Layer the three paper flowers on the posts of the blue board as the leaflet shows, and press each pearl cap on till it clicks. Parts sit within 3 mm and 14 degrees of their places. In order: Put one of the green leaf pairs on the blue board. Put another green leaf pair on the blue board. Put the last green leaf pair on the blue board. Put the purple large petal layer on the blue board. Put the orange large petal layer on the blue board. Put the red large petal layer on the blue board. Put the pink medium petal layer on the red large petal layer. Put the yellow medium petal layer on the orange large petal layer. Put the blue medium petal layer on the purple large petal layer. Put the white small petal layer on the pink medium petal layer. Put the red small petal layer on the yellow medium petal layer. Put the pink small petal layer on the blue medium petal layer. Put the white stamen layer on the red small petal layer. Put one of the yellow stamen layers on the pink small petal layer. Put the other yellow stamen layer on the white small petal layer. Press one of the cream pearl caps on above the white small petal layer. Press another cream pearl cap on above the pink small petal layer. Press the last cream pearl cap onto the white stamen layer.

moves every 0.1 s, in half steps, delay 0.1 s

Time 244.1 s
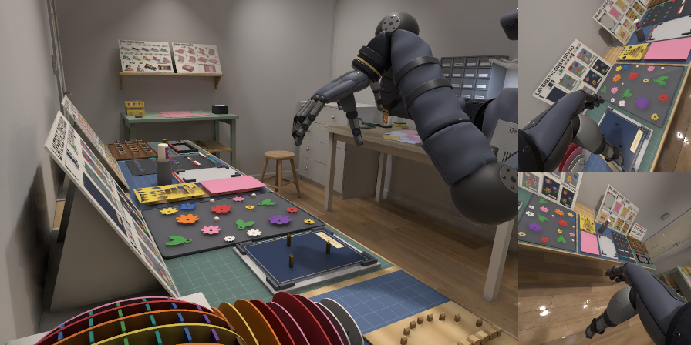C515 R580524532500600500401500510096t515488623i521606624m504606625r487607622l472604602e624525590 L536531426500600500599500490096t515512623i521394624m504394625r487393622l472396602e584541373

hold
B502500504
B506500514
B512500527
L497502497 B518501540
R495502497 L497502495 B522501552
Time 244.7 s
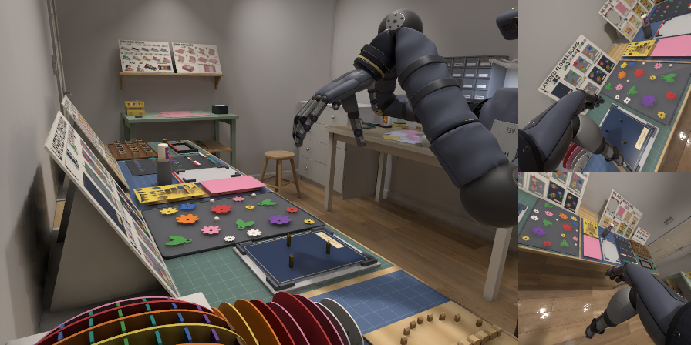C515 R570523524500600500400500503096t515488623i521606624m504606625r487607622l472604602e610525585 L534531415500600500600500498096t515512623i521394624m504394625r487393622l472396602e586541367

R495500495 B526501560
L501500496 B530502566
B532502572
B532502573
B532502572
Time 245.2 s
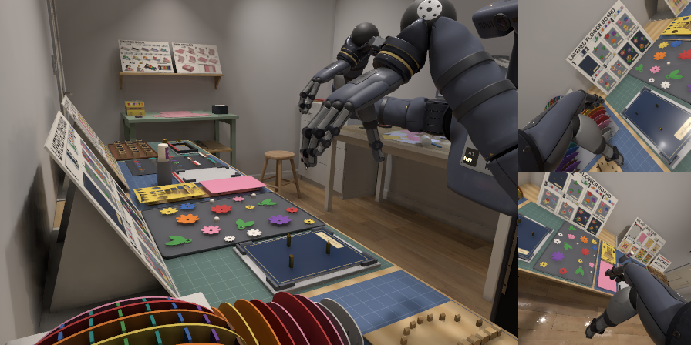C515 R541524493500600500403500477096t515488623i521606624m504606625r487607622l472604602e564525562 L535531378500600500597500523096t515512623i521394624m504394625r487393622l472396602e598541345

B531502569
B528502563
B524502555
B520501545
L501498502 B515501532
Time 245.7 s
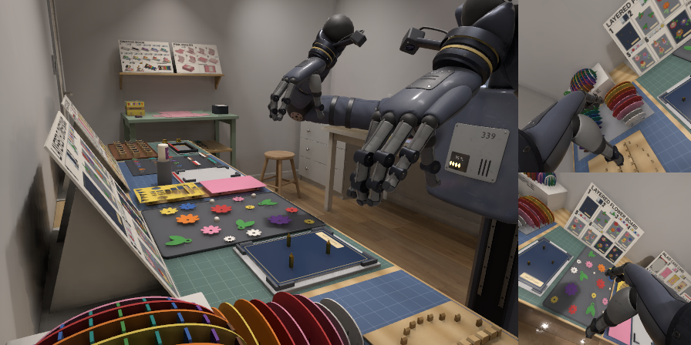C515 R523524459500600500411500455096t515488623i521606624m504606625r487607622l472604602e530525533 L544532346500600500589500545096t515512623i521394624m504394625r487393622l472396602e613541329

R503500505 L501498504 B509501520
hold
R503498505 L500498506
R503498505
hold
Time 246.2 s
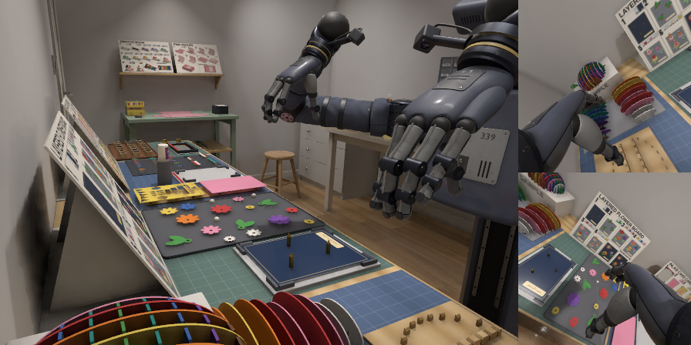C515 R522523455500600500412500452096t515488623i521606624m504606625r487607622l472604602e526525528 L545531343500600500588500548096t515512623i521394624m504394625r487393622l472396602e615541327

hold
L500500498
hold
hold
hold
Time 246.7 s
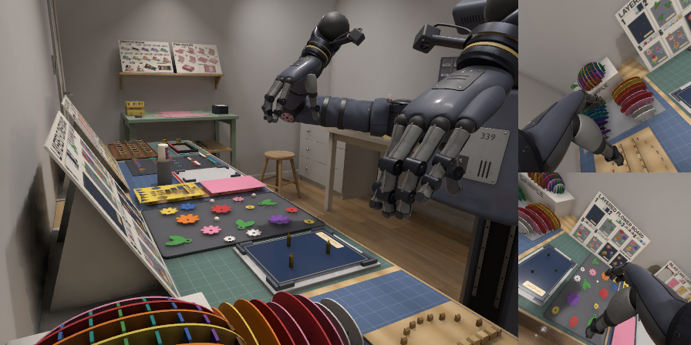C515 R522524455500600500412500452096t515488623i521606624m504606625r487607622l472604602e526525528 L545531343500600500588500548096t515512623i521394624m504394625r487393622l472396602e615541327

B500500500
R500494500 L500496500
R500482500e500482500 L500482500e500482500
R500466500e500466502 L500466500e500466500
R502454500e500456500 L502454500e500456500
R502448500e499454496 L502448500e496452501
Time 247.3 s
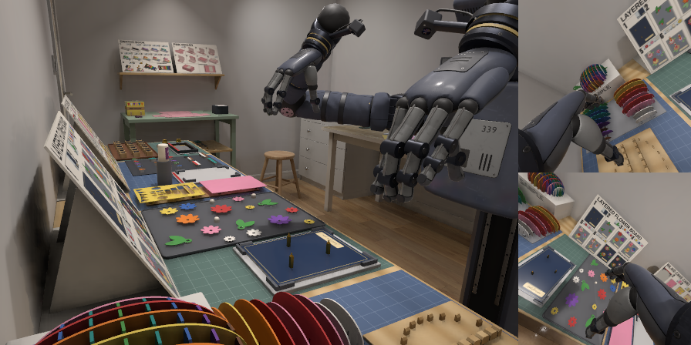C515 R522518455500600500412500452096t515488623i521606624m504606625r487607622l472604602e526521528 L545526343500600500588500548096t515512623i521394624m504394625r487393622l472396602e615537327

R500458500e499462498 L500458500e498460501
R500462500e500464500 L500462500e500462502
R500460500e500458500 L500458500e500458500
R500460500e500460500 L500460500e500460500
R500462500e500462502 L500464500e502464500
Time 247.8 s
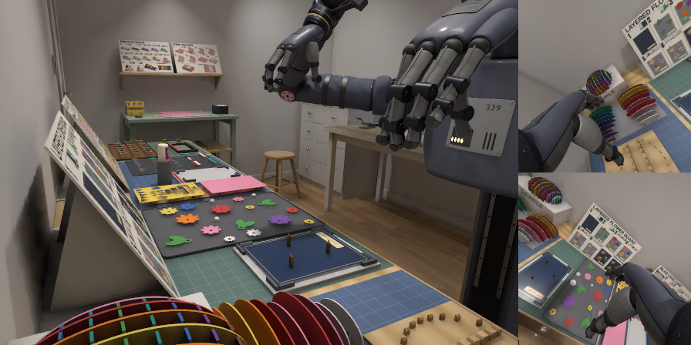C515 R522506455500600500412500452096t515488623i521606624m504606625r487607622l472604602e525509527 L545513343500600500588500548096t515512623i521394624m504394625r487393622l472396602e614525327

R500472500e502466507 L500472500e504468499
R500488500 Le504482499
hold
hold
R500498500 L500498500
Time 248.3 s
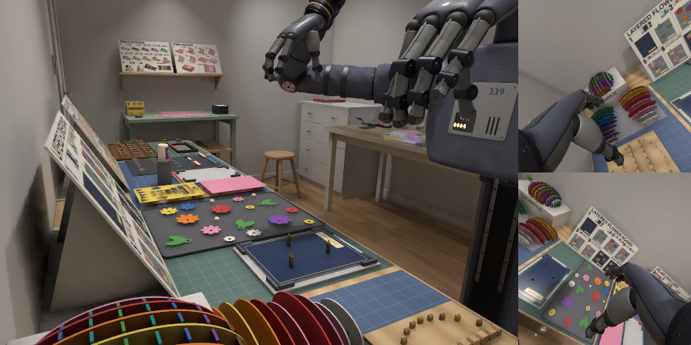C515 R522501455500600500412500452096t515488623i521606624m504606625r487607622l472604602e526502528 L545509343500600500588500548096t515512623i521394624m504394625r487393622l472396602e615519327

hold
hold
Ri499500500m500495500r500499500
Ri497500500m500471496r500482501l500495503
Ri495500500m501447477r501452490l503467506
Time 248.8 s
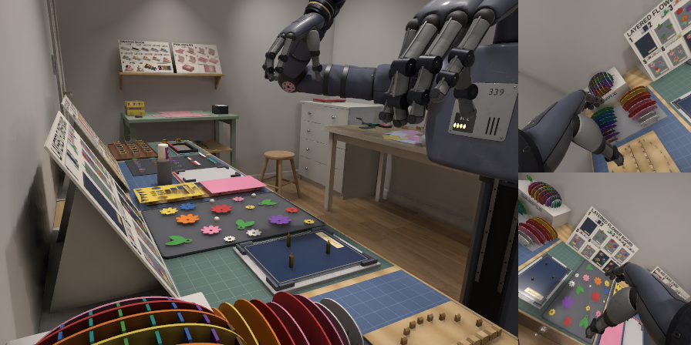C515 R522501455500600500412500452096t515488623i521606624m504603625r487606622l472604602e526502528 L545509343500600500588500548096t515512623i521394624m504394625r487393622l472396602e615519327

Ri495500500m502448460r502438461l507440489
Rm502469456r502457449l507443460
Rr501483462l502471455
Rm501498488r501498481l500496471
Rl500501489
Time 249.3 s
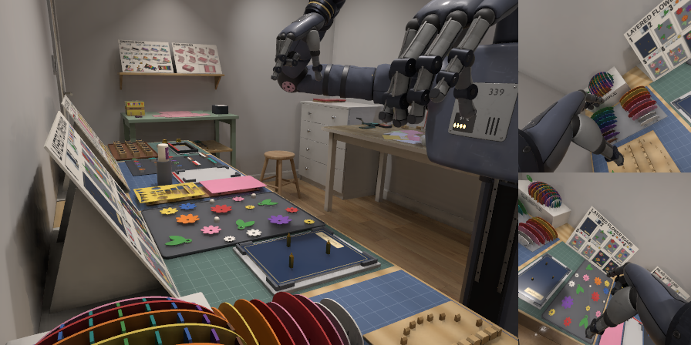C515 R522501455500600500412500452072t515488623i515605624m506544576r490540571l478539564e526502528 L545509343500600500588500548096t515512623i521394624m504394625r487393622l472396602e615519327

Rr500500495l501500496
Rm500500499r500500498
R500500500
R492506492499496498500
R475516475497490495500
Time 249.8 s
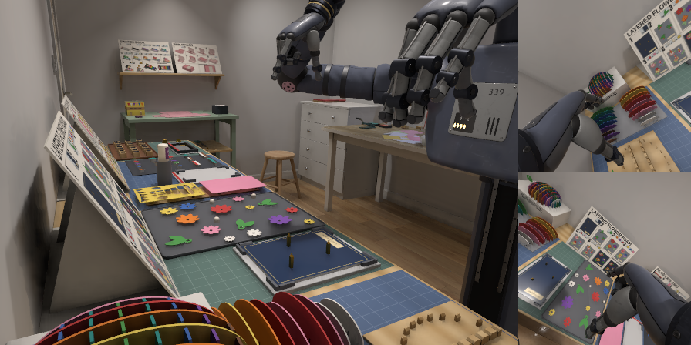C515 R522501455500600500412500452072t515488623i515605624m507544574r490540566l479539560e526502528 L545509343500600500588500548096t515512623i521394624m504394625r487393622l472396602e615519327

R457532460497486495500e492534483
R437550447495480495500e491552477
R421570438493476494500e494562476
R408592439494476499500e499570479
R404616446496478501500e504576478
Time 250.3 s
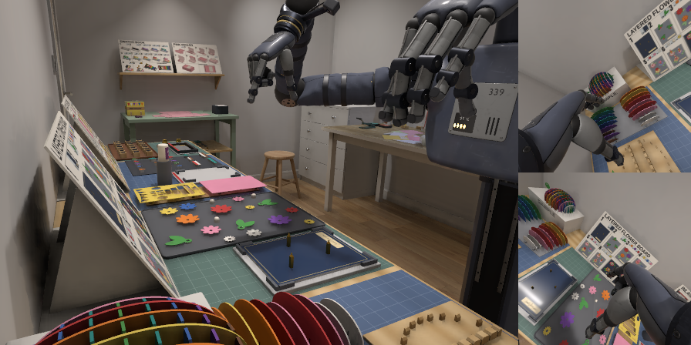C515 R506515441506600497423503437072t515488623i515605624m507544574r490540566l479539560e524512523 L545509343500600500588500548096t515512623i521394624m504394625r487393622l472396602e615519327

R406630457497480503500e510580484
R415636470500484508500e516578487
R432632483503486511500e517568490
R451614491504490509500e518556494
R469582498502492507500e515540498
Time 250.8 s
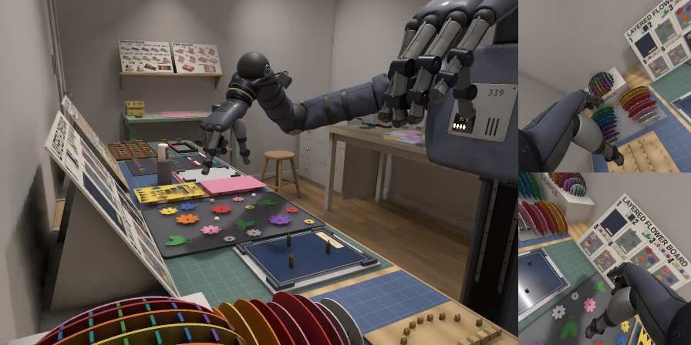C515 R483550432503600499434501425072t515488623i515605624m507544574r490540566l479539560e527533518 L545509343500600500588500548096t515512623i521394624m504394625r487393622l472396602e615519327

R485544500503496505500
R496516501
R500502500500500502500
R500498500
hold
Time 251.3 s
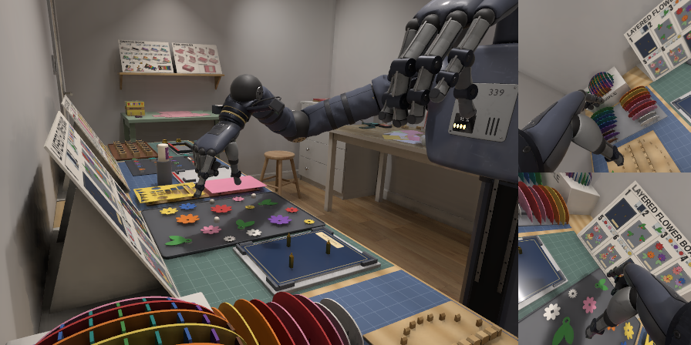C515 R480559432500600500436500423072t515488623i515605624m507544574r490540566l479539560e529538518 L545509343500600500588500548096t515512623i521394624m504394625r487393622l472396602e615519327

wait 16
R500500500t500501500i500498501
R496502499500496500500t500509502i500485502
R491506496500492500500t500512501i500483499
R484510492500488500500t500514500i500487497
R478514490500484500500t500511495i500490486
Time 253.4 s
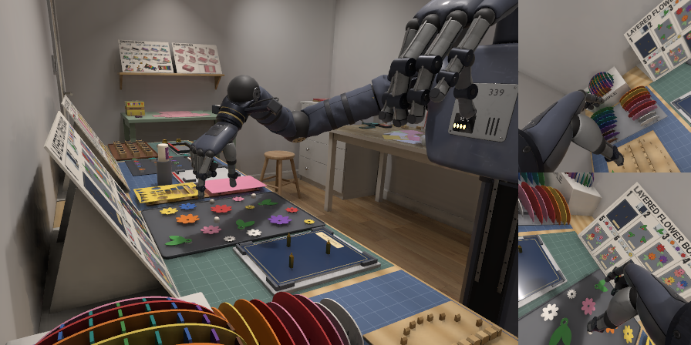C515 R479559431500600500440500420053t515498625i515589624m507544574r490540566l479539560e528538517 L545509343500600500588500548096t515512623i521394624m504394625r487393622l472396602e615519327

R471518486500478500500t500511489i501489484
R465522483500472500500t500511483i501490487
R461526482498470501500t501510487i502490495
R461528484500470502500t501512492i501492499
R465532485500470500500t501510498
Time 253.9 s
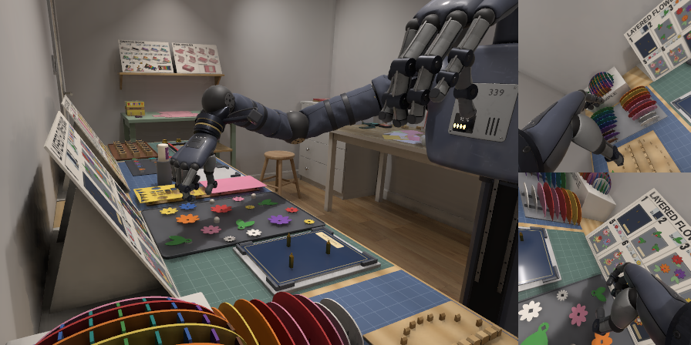C515 R469566427500600500461500408027t516516608i517573608m507544574r490540566l479539560e527538509 L545509343500600500588500548096t515512623i521394624m504394625r487393622l472396602e615519327

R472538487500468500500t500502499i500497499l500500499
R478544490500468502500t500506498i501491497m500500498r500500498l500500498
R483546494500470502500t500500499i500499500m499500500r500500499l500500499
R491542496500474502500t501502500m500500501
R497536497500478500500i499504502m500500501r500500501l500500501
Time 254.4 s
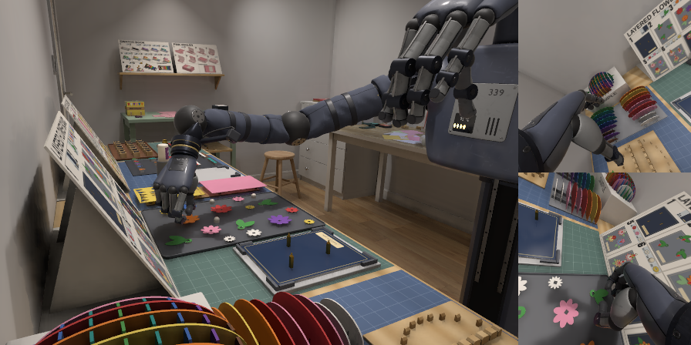C515 R463578423500600500491500400016t517524606i517567607m506544574r490540565l478539559e525536494 L545509343500600500588500548096t515512623i521394624m504394625r487393622l472396602e615519327

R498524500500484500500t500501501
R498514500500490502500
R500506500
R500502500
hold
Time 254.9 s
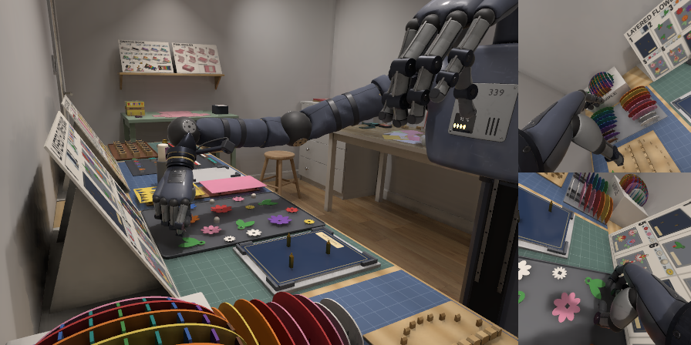C515 R462582423500600500500500400015t517525607i517568608m506544574r490540566l478539560e525536490 L545509343500600500588500548096t515512623i521394624m504394625r487393622l472396602e615519327

R500500500
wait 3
R506496500
R516494496
R527496492500502498500
R536498489500504498500
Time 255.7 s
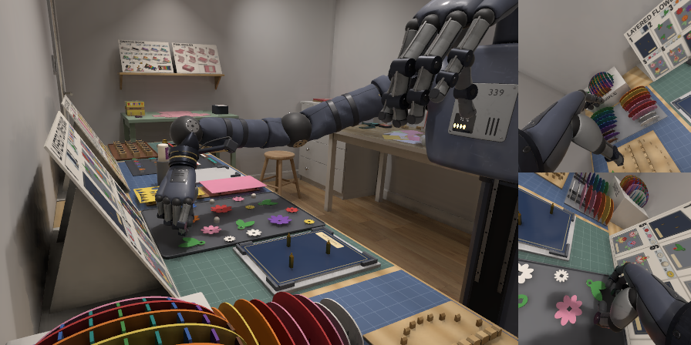C515 R466581422500600500499500400015t517525607i517568608m506544574r490540566l478539560e526538493 L545509343500600500588500548096t515512623i521394624m504394625r487393622l472396602e615519327

R531502491500504500500
R520506495
R509504496
hold
hold
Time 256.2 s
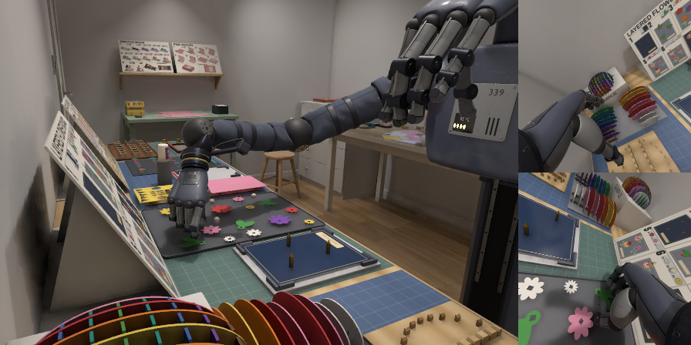C515 R470582421500600500497500400015t517525607i517568608m506544574r490540566l478539560e527541497 L545509343500600500588500548096t515512623i521394624m504394625r487393622l472396602e615519327

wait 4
R500502498
R500504494
R500506492
R500506494
R499508496
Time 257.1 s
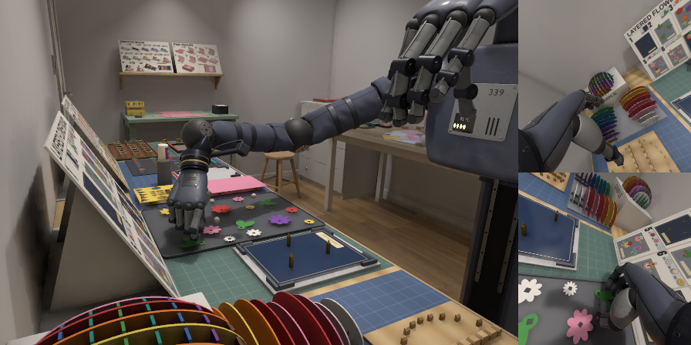C515 R470583420500600500497500400015t517525607i517568608m506544574r490540566l478539560e527541495 L545509343500600500588500548096t515512623i521394624m504394625r487393622l472396602e615519327

R500506498
R500506498
R500508500
R502510500
R500510500
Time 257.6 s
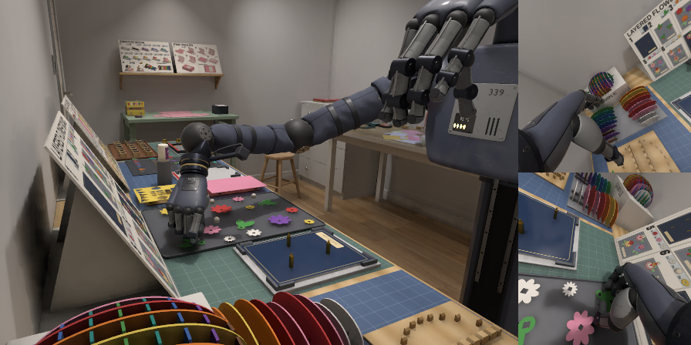C515 R470585419500600500497500400015t517525607i517568608m506544574r490540566l478539560e527542494 L545509343500600500588500548096t515512623i521394624m504394625r487393622l472396602e615519327

R500510500
R500510500
R500512500
R500512500
R500512502i500501500
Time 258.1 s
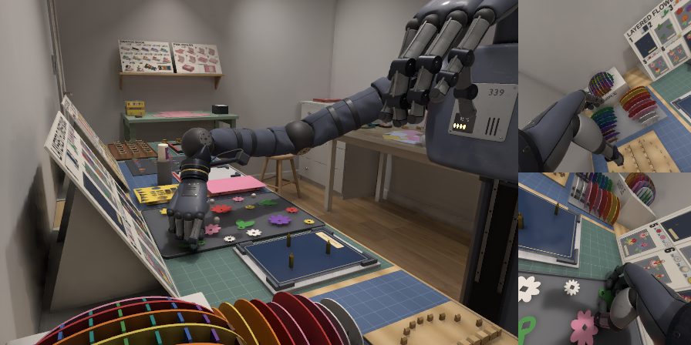C515 R470588419500600499497499400015t517525607i517568607m506544574r490540566l478539560e528543494 L545509343500600500588500548096t515512623i521394624m504394625r487393622l472396602e615519327

R500500500500500500500
R500500500
hold
hold
hold
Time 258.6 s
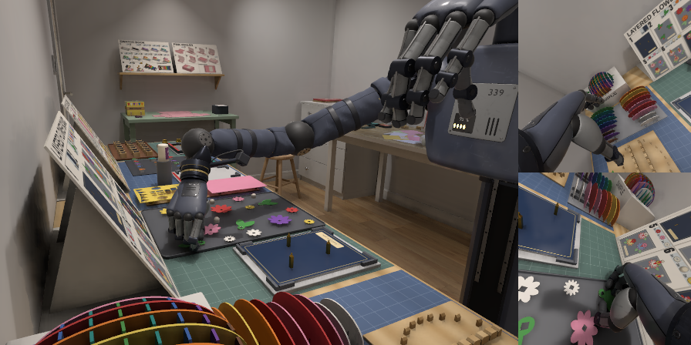C515 R470588419500600499497499400015t517526607i517568607m506544574r490540566l478539560e528543494 L545509343500600500588500548096t515512623i521394624m504394625r487393622l472396602e615519327

hold
hold
hold
R501500502502500499500i500501501
Rt500504500i500497501
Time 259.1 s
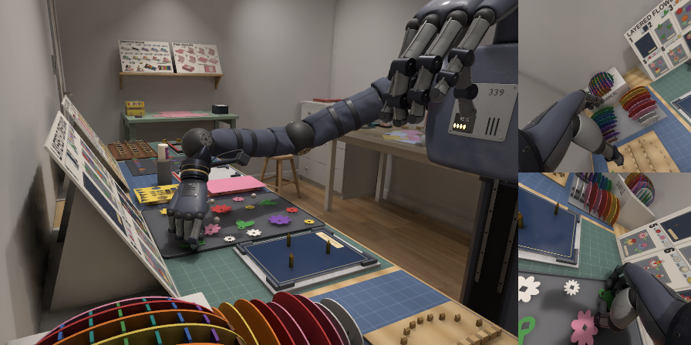C515 R470588419500600499497499400015t517526607i517569607m506544574r490540566l478539560e528543494 L545509343500600500588500548096t515512623i521394624m504394625r487393622l472396602e615519327

Rt500505500i500495501
R500502502i501495500
R500502502i501495500
Ri501494500
Rt500501500
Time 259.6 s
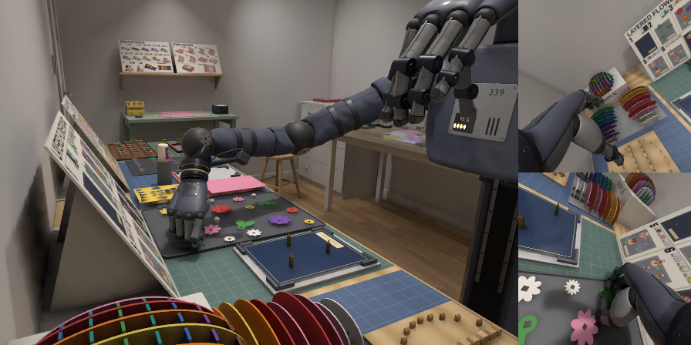C515 R470587419500600500497500400007t517531607i518562608m506544574r490540566l478539560e528543494 L545509343500600500588500548096t515512623i521394624m504394625r487393622l472396602e615519327

Rt500502500i500495500
Rt500503500i500495500
Rt501500500i500499500
Rt501501498i501498498m500500499r500500499l501500499
R500500500t501502498m500500497r500500497l501500497
